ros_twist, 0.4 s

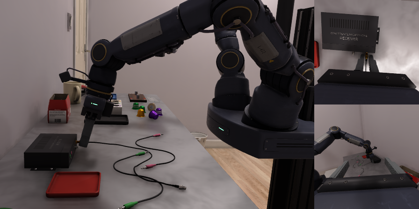R 397 -120 1074, 40 91 -7, 92 -40 1, 110. L 605 231 824, 25 4 -97, -1 -100 -4, 14. Camera 537 958 1058, -15 -97 -18, -99 14 6

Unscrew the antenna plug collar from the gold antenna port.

right_twist: {linear: {x: 0.000, y: 0.000, z: 0.000}, angular: {x: 0.00, y: 0.00, z: 0.00}}
right_gripper: {position: 0.110}
left_twist: {linear: {x: 0.003, y: -0.007, z: -0.001}, angular: {x: 1.74, y: -0.02, z: -0.01}}
left_gripper: {position: 0.014}
